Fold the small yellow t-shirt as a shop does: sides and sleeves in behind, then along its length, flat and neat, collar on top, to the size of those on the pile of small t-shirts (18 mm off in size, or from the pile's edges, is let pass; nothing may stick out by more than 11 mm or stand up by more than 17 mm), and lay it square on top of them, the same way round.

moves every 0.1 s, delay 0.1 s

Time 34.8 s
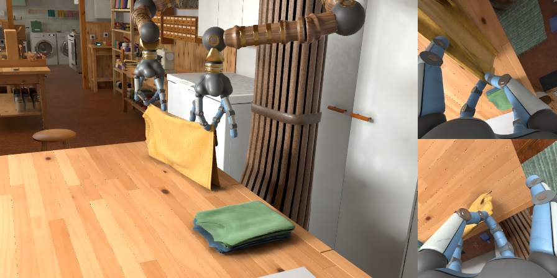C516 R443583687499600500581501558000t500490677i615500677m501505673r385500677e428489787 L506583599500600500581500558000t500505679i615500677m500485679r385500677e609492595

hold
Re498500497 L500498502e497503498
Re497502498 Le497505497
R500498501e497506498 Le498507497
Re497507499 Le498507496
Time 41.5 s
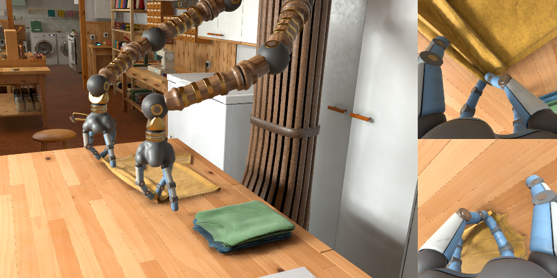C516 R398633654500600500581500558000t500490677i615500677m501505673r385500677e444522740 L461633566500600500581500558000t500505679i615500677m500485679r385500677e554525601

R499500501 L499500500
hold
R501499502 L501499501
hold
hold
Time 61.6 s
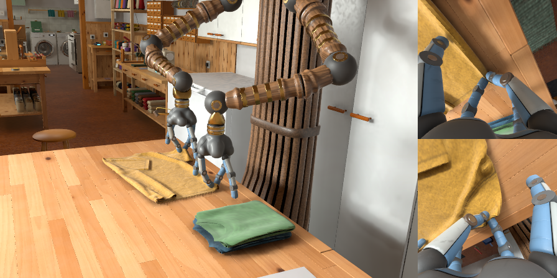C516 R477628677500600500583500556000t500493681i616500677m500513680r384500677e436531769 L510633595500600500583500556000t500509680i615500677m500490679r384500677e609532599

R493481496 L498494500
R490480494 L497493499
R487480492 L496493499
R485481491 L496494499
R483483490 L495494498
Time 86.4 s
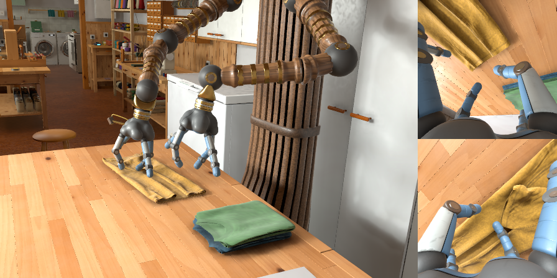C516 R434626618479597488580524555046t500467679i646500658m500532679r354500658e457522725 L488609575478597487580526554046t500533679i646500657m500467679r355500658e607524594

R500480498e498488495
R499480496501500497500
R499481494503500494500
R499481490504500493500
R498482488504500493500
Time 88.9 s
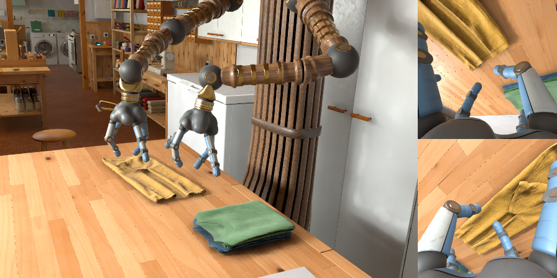C516 R432612609493600496582508556046t500467679i646500658m500532679r354500658e465512710 L488609575478597487580526554046t500533679i646500657m500467679r355500658e607525591

R499498512 L497499512 B503509500
R499499513 L497499512 B503510500
R498499513 L497499512 B503510500
R498499514 L498499513 B503511500
R498499515 L498499514 B503512500
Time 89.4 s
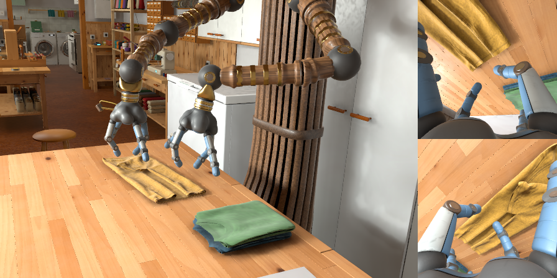C516 R433612609493600495582508556046t500467679i646500658m500532679r354500658e458514712 L488609576478597486580526554046t500533679i646500657m500467679r355500658e608527586

R497499516e491499509 L497499515e492500499 B504513500
R497499516 L496500515 B504513500
R496499516 L496499515 B504514500
R496499517 L496499516 B504514500
R496498517 L497499517 B504515500
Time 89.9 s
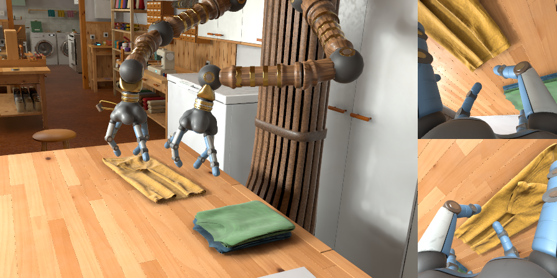C516 R432612610493600495582508556046t500467679i646500658m500532679r354500658e452514714 L488609576478597486580526554046t500533679i646500657m500467679r355500658e607528579

R496499518 L497499518 B505515500
R497500518 L496499518 B505516500
R496500518 L495500517 B505516500
R496500518 L496500518e489502500 B504516500
R496499518 L497499519 B504516500
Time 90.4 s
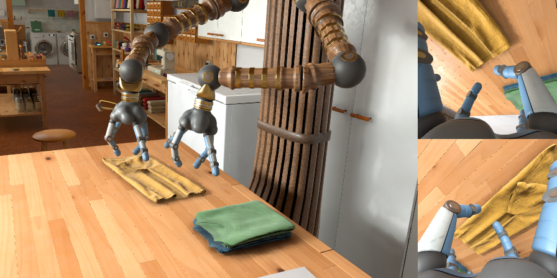C516 R432612610493600495582508556046t500467679i646500658m500532679r354500658e448516715 L488609576478597486580526554046t500533679i646500657m500467679r355500658e607530571

R497498519e492499512 L496499519 B505517500
R496498519 L496499519 B505517500
R495499518 L495499518 B505516500
R496500518 L496500517 B505516500
R496500519 L496499518 B505516500
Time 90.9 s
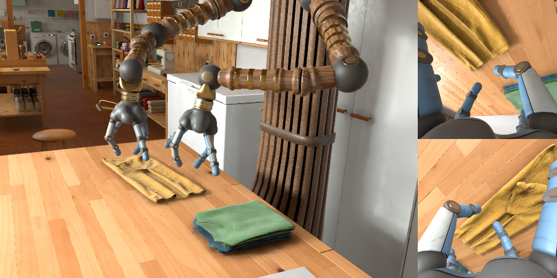C516 R432612610493600495582508556046t500467679i646500658m500532679r354500658e446517715 L488609576478597486580526554046t500533679i646500657m500467679r355500658e605532563

R496500518 L496499518 B504516500
R496499517 L496499518 B504516500
R496499518 L497499517e487501501 B504516500
R497499517 L496499516 B505515500
R497499516 L496499516 B505514500
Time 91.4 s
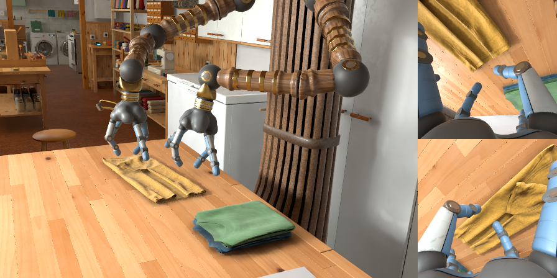C516 R432612611493600495582508556046t500467679i646500658m500532679r354500658e445518716 L488609577478597487580526554046t500533679i646500657m500467679r355500658e603534556

R496500516 L496500516 B504514500
R497500516 L496500516 B503513500
R497499515e496498508 L497499515 B504513500
R498499514 L498499515 B504512500
R496499513 L498499513 B503512500
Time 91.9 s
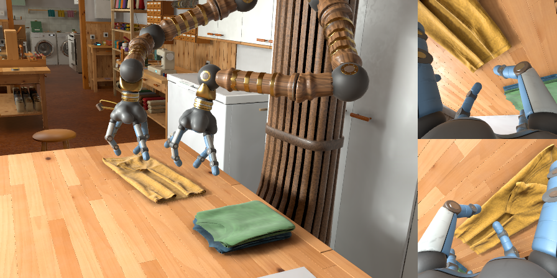C516 R432612611493600495582508556046t500467679i646500658m500532679r354500658e444518716 L488609577478597486580526554046t500533679i646500657m500467679r355500658e601537550

R497500512 L497500512 B503511500
R498499512 L497499511 B503510500
R498499511 L498499510 B503509500
R498499510 L498499510 B502508500
R498500509 L499499509 B502507500
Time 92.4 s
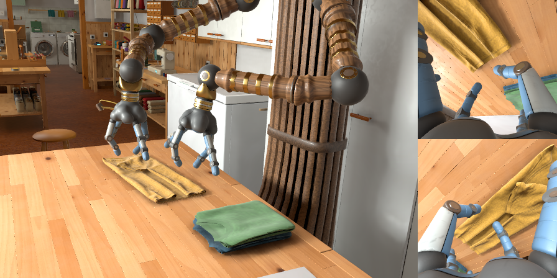C516 R432612611493600495582508556046t500467679i646500658m500532679r354500658e444518716 L488609577478597486580526554046t500533679i646500657m500467679r355500658e600538546

R499500508 L499499508e491499500 B502506500
R499499507 L499500508 B502505500
R499499506 L499500506 B501505500
R499500505 L499499505 B501504500
L500499504
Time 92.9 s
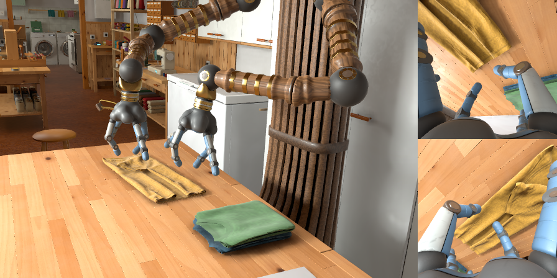C516 R432612611493600496582508556046t500467679i646500658m500532679r354500658e444519716 L488609577478597487580526554046t500533679i646500657m500467679r355500658e599539544

R501499503 B500501500
hold
R500499502
hold
hold
Lt500506500i503500496m500493500r498500497
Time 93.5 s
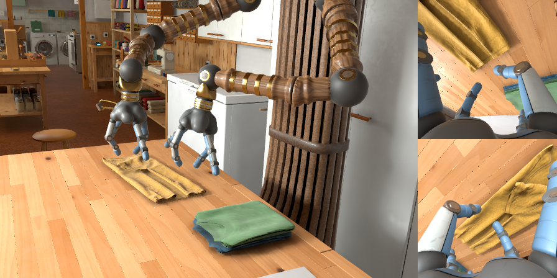C516 R432612611493600496582508556046t500467679i646500658m500532679r354500658e444519716 L488609577478597487580526554046t500533679i646500657m500467679r355500658e599539544

Lt500512500i499500501m500494499r502500502
Lt500522505i488500510m500494499r512500510
Lt500522504i488500510m500493500r512500510
Lt500522503i488500510m500491501r513500509
Lt500522501i487500509m500491501r513500509
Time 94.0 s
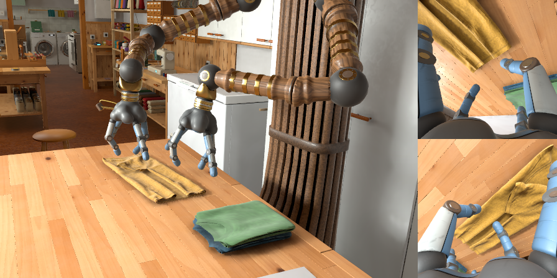C516 R432612611493600496582508556046t500467679i646500658m500532679r354500658e444519716 L488609577478597487580526554088t500563683i635500667m500455679r368500668e599539544

Lt500523500i487500508m500491501r513500508
Lt500523498i487500508m500491500r514500508
Lt500523497i486500507m500491500r514500507
Lt500522495i486500507m500491500r514500506
Lt500522494i486500506r514500506
